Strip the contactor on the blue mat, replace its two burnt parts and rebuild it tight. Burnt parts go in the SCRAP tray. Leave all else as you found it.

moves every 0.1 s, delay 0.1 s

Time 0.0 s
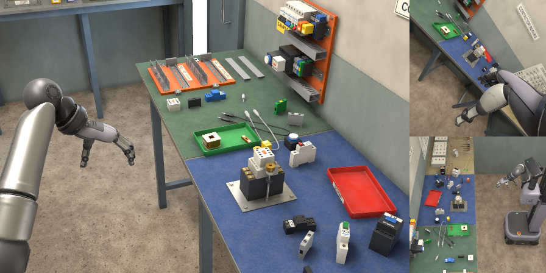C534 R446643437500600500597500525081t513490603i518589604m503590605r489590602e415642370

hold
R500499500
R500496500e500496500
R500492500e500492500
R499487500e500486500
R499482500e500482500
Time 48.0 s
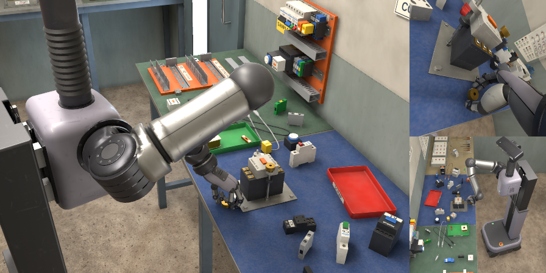C534 R514696462500600498593499463030t512518604i520561605m505561605r492534555e522596433

R503468501500497500500
R509452502500493500500
R515444503500488500500
R523442504500483500500
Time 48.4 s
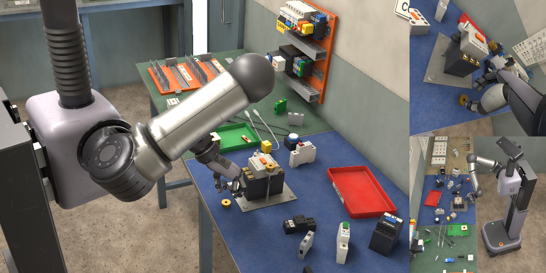C534 R516684462500600498595499469030t512518604i520561605m505561605r492534555e521589427

R530445506501478500500e495474442
R539457508501471500500e499487441
R546470509501466500500e503500443
R547484509500465500500
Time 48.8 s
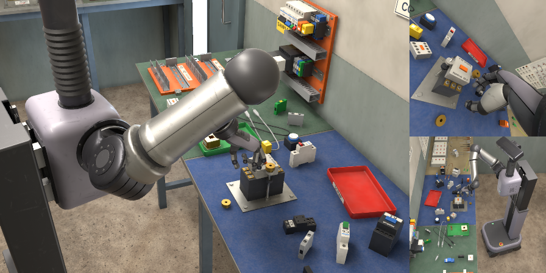C534 R528666465500600500600500498030t512518604i520561605m505561605r492534555e519579408

R542493508500469500500
R528497505500480499500
hold
R502499502500497499500
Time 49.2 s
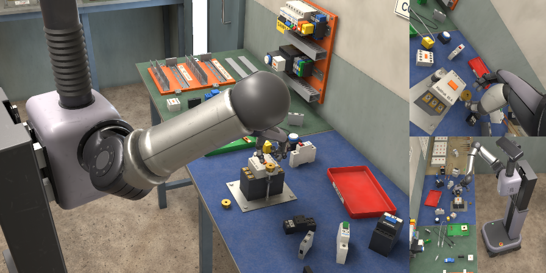C534 R542663467500600500595500531030t512518604i520561605m505561605r492534555e520582394

hold
hold
R499508501t501503500i500497500m500497500
R498515501t501504500i500498500m500498500
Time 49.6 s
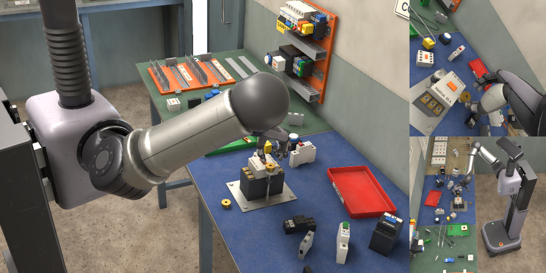C534 R542663467500600500595500532030t512518604i520561605m505561605r492534555e521582393

R498517501t500502500i500498500m500498500
R497514503t500504500i500498500m500498500
R490508511t500499500i499500500m500501500
R485504519t500499500i500499500m500499500
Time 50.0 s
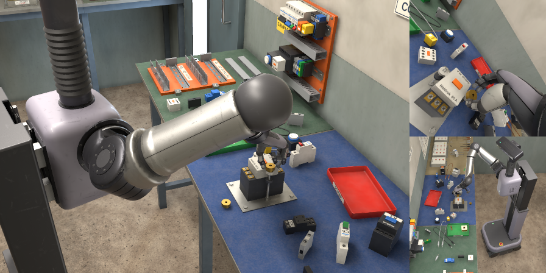C534 R541669468500600500595500532023t513522604i520558605m505558605r492534555e522584396

R492501521
R505499517m500498500
R515499502
R518499487
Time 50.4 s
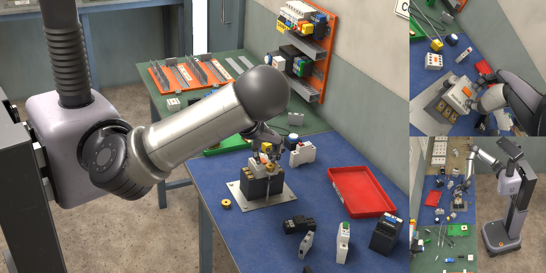C534 R540669474500600500595500532025t512520604i520557605m505558605r492534555e523584403

R516499474i500501500e502506468
R511499468e500506463
R503500467t495502500
R496500471
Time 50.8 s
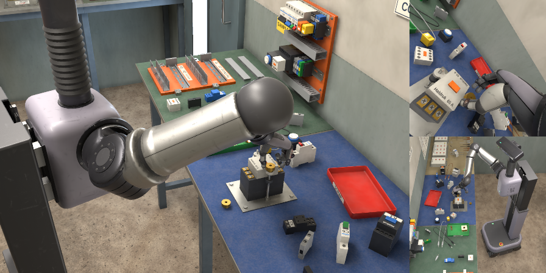C534 R544669466500600500595500532032t520513605i520558605m505558605r492534555e523586395

R487500487t494507499
R481499505t498502500
R480499521
R483500530t501500500
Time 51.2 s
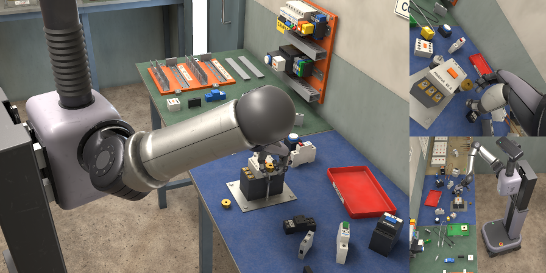C534 R541669462501600500595499532025t512521605i520559605m505558605r492534555e522585389

R488500534i501495500
R493500532i500491499
R504499522i500497499m501493498
R515499507m500497499
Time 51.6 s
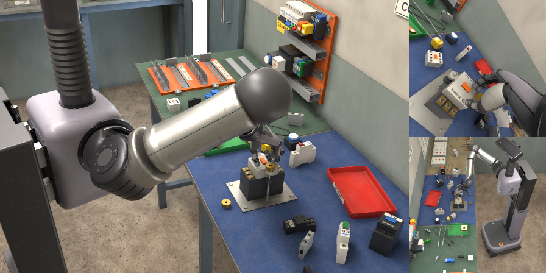C534 R538670473500600499595500532024t512521604i520557605m505559606r492534555e523584401

R520499490i500501500
R518499477
R512499469m500501500e500507464
R506499467e498506463
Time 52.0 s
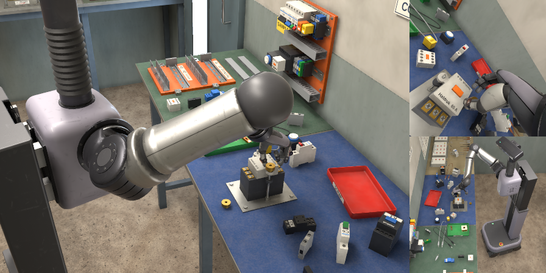C534 R544669470500600500595500532027t520518605i520558605m505557605r492534555e523585399

R498500470t493504499
R490499482t493508499
R481500502t497503499
R479499518t498501500
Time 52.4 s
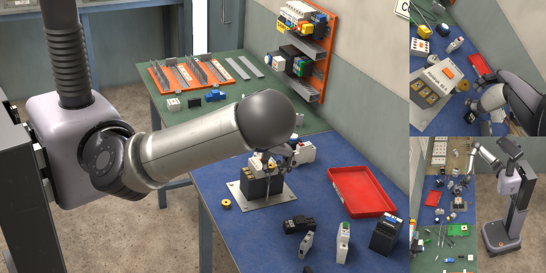C534 R543669460500600500595500532025t513521604i520558605m505558605r492534555e522586388

R482500529
R486499535
R494500532500499501500t500499500i500492499m500499500
R503499525
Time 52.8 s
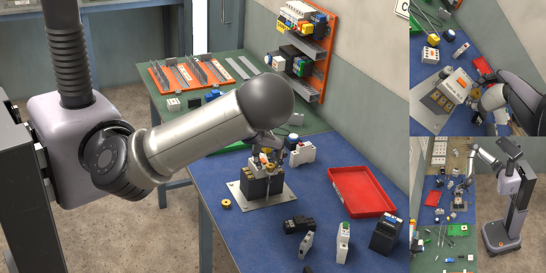C534 R539669470500600500595500532028t512521604i520559605m505563606r492534555e522584398

R513499509i500499500m500496500
R519499493m500499500
R518500478
R514499470
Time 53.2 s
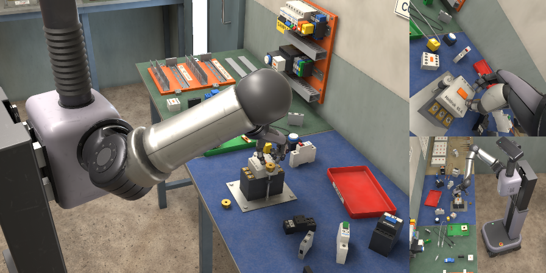C534 R543669472500600500595500532024t512520604i520557605m505558605r492534555e523585401

R506499468e498506465
R500500469t494504500
R492500480t494509499
R483500497t497504500
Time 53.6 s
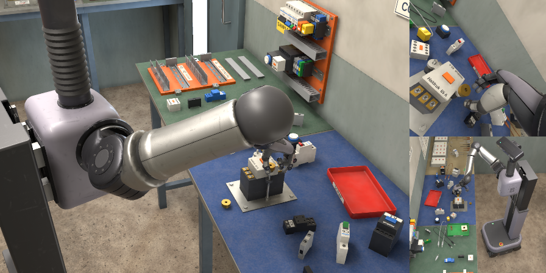C534 R545669461500600500595500532026t514519605i520557605m505558605r492534555e522586390

R478499515t498501500
R480499527
R486499533
R491500534
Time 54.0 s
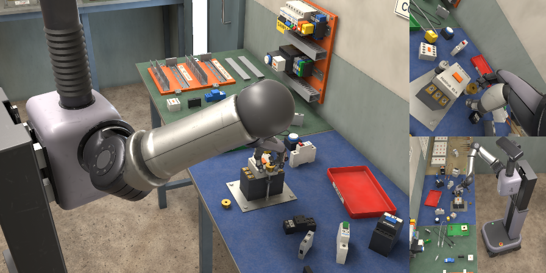C534 R540669466500600500595500531029t512521605i520565606m505560606r492534555e522585393

R500500527i500494499
R511499514i500499500m500495499
R519499496m500499500
R519500481
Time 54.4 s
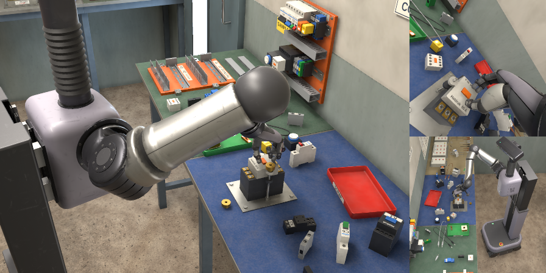C534 R540669474500600500595500532024t512521605i520557605m505558605r492534555e523584402

R514499471e500506467
R508499467
R500500468t494502500
R493500476t491508499
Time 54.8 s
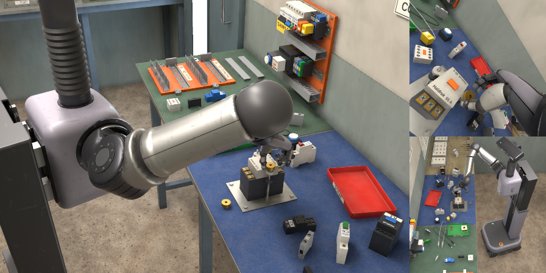C534 R545669465500600500595500532030t517515605i520557605m505558605r492534555e523586393

R484500494
R480499512t499501499
R481499526
R485499533
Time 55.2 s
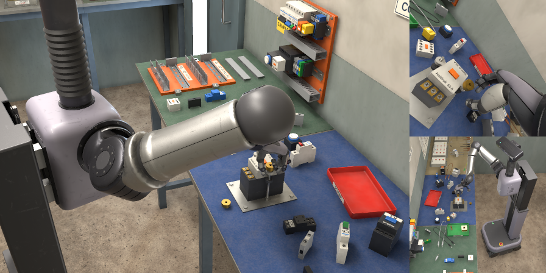C534 R541669462500600500595500532026t512521604i519561606m505558605r492534555e522586390

R490500534
R497499529i500493499
R508499515i500498499m501494498
R518499500
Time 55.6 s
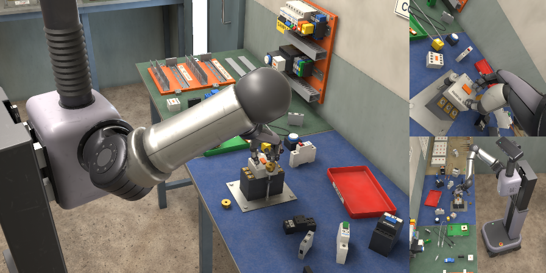C534 R538669474500600499595500532025t513521604i520557605m505559606r492534555e523584401

R520500484i500501500m500499500e503506479
R517499473m500501501
R509499468
R503500468t495502500
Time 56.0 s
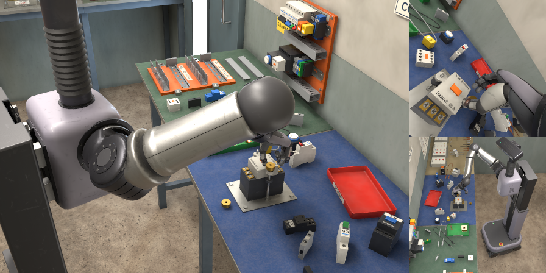C534 R544669469499600500595500532029t522516605i520558605m506558605r492534555e523586397

R495500475t492507500
R485500489t495506499
R479499508t498502500
R481499521
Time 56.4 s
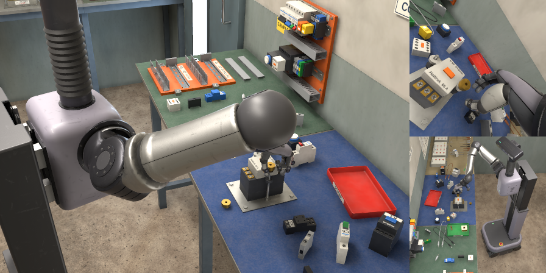C534 R542669460500600500595500532024t513521604i520558605m506558606r492534555e522586388

R493500522
R503500517
R505500509i500492499
Rm500499499
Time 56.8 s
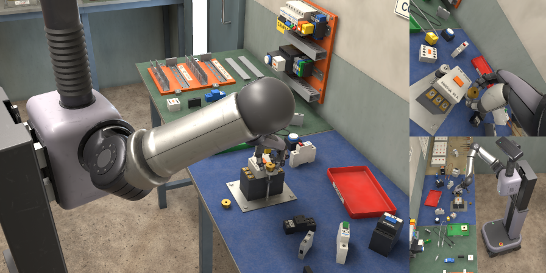C534 R541669467500600500595500532026t512521605i520559605m505559606r492534555e523585395

Ri500499500
hold
Ri500501500
R498499502
R491499510
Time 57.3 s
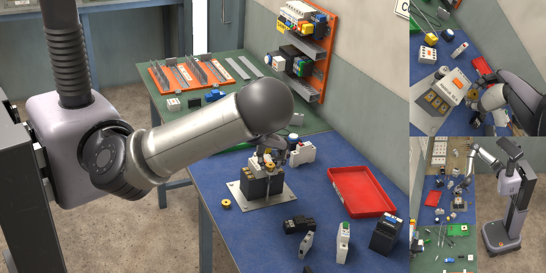C534 R541669467500600500595500532024t512521605i520557605m505558605r492534555e523585395

R485499517
R492499521e502501520
R503500517m500498500
R514499505
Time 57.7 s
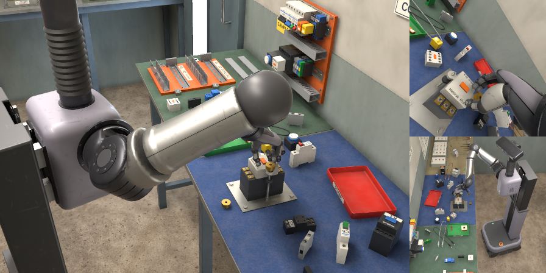C534 R538669472500600500595500532025t512521605i520558605m505559605r492534555e523584400

R517500491
R516499478
R512499471
R507499468
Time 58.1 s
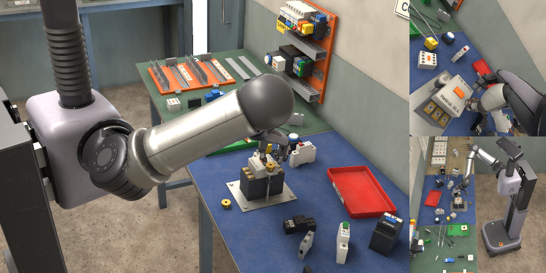C534 R544669471499600500595500532025t516520605i520558605m505558605r492534555e523586398

R502500469
R494500479t491509499
R484500494t497504499
R479499511t500501500
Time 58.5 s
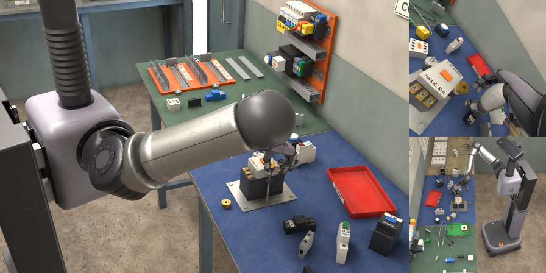C534 R545669460500600500595500532025t513520605i520558605m505558605r492534555e522587387

R480499523
R485500530t501499500
R489500534e504499534
R496499530i500492499e504502526
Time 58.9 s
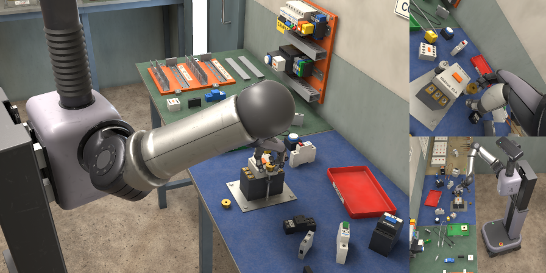C534 R540669465500600500595500531028t512521605i520564606m505560606r492534555e522585394

R505499522i500497500m500494498
R515499505i500499500
R518500491i500501500
R517499478
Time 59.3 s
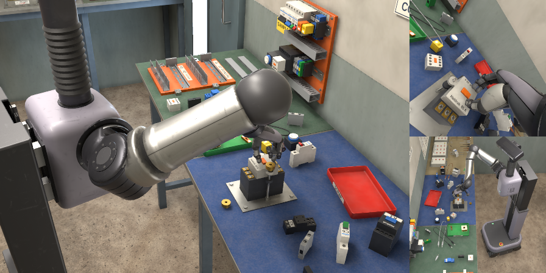C534 R540669474500600500595500532024t512521604i520557605m505558605r492534555e524585401

R512499471
R506499469m500501501
R502500469
R494500479t491509499
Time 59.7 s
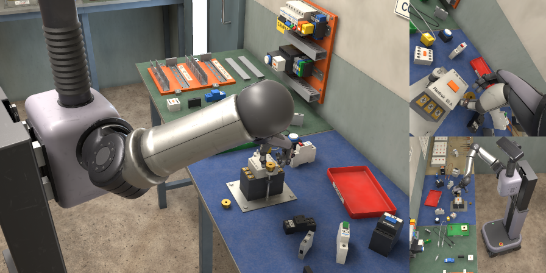C534 R544669466500600500595500532032t520513605i520558605m505558605r492534555e523586392

R484500493t497504499
R479499511t500501500
R480499523
R485500530e504497532
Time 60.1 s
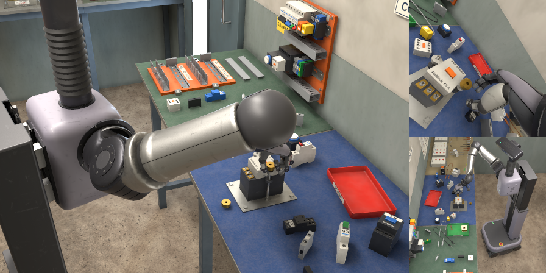C534 R541669461500600500595500532024t512522604i520558605m505559606r492534555e522586389

R489500534i501494500e503499533
R497500530i501491499m501497499e503502527
R506499521i500497500m501493498
R514499505
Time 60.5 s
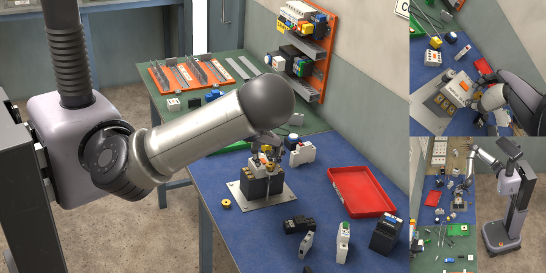C534 R538669472500600500595500532026t512521604i520558605m505560606r492534555e523585400

R518499491i500501500m500499500
R516499478m500501500
R513499471
R507500469
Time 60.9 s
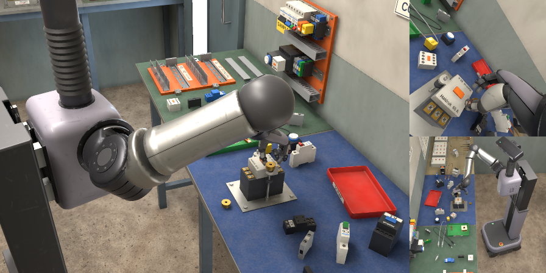C534 R544669471499600500595500532025t516520605i520558605m505557605r492534555e524586397

R502500469
R494500479t491509498
R484500493t497504499
R479499511t499501500
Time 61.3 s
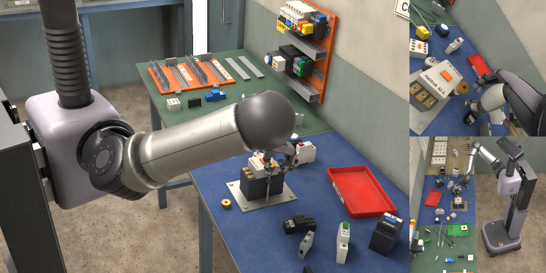C534 R545669460500600500595500532025t513520604i520558605m505558605r492534555e522587387

R480499523
R485500530t501499500e504497532
R489500534
R496500530i500492499m500498500
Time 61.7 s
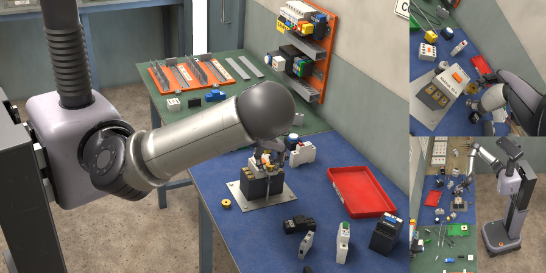C534 R540669465500600500595500532029t512521604i520565606m505560605r492534555e523585394

R505499522m500493499
R514499505i500499500m500497500
R518499491i500501500m500499500
R517499478
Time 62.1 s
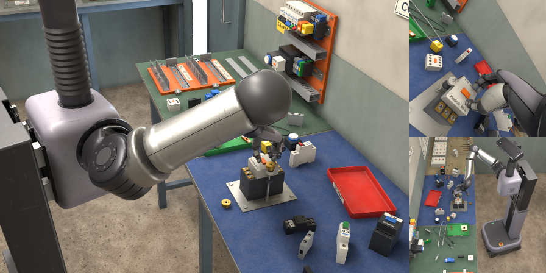C534 R540669474500600500595500532024t513521604i520557605m505557605r492534555e524586401

R513499471m500501500
R507499469
R502500469t491504500
R493500480t493509499
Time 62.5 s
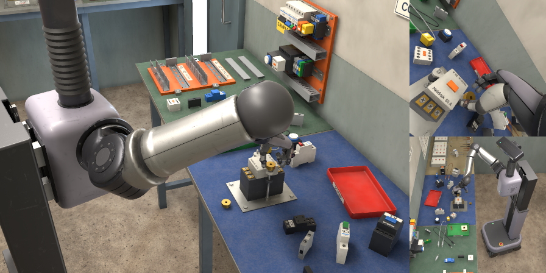C534 R545668466500600500595500532032t518513605i520558605m505558605r492534555e523587392

R483500494t498503500
R479499511e502498511
R481499523t501500500
R486500529
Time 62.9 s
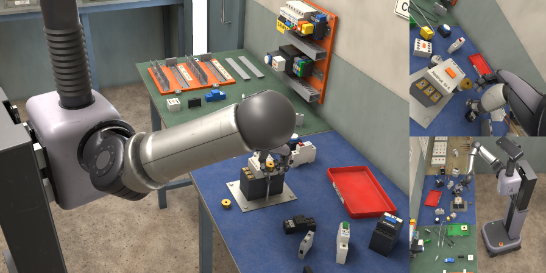C534 R541668461500600500595500532025t512521604i520558605m505558605r492534555e522586388

R489501533i500493499
R497500529i499492499
R506500520500500500500i500498500m500493499
R515499505m500497499
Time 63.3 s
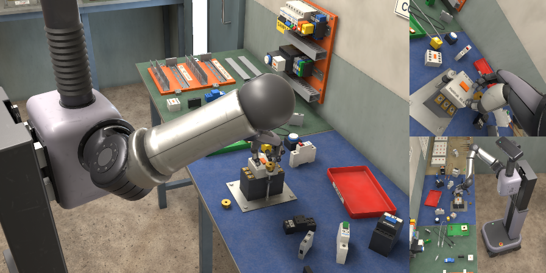C534 R538669472500600500595500532025t512521604i520557605m505560606r492534555e523585400

R518499491m500499500
R516499479i500501500
R512499471m500501500
R506500469
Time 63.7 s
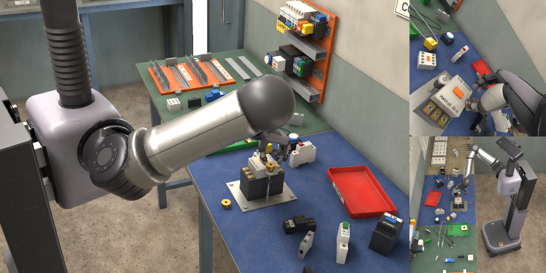C534 R544669471500600500595500532025t516520604i520557605m505557605r492534555e524586397

R502500469t494503500
R494500480t494508499e497504479
R484500494t498503499
R479499511t499501500
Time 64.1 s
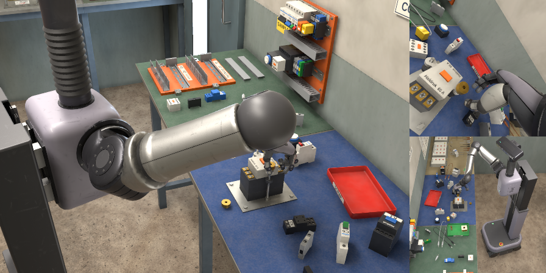C534 R545669460500600500595500532025t514520605i520558605m505558605r492534555e522587387

R481499521
R494500520
R504501515i500494499
R506500507i500492499
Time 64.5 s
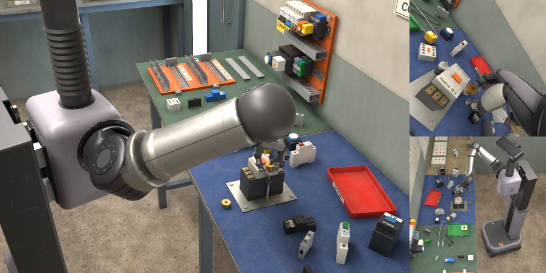C534 R540668465500600500595500532028t513521605i520564606m505558605r492534555e523586393

hold
Ri500499500
R500500501i500501500
hold
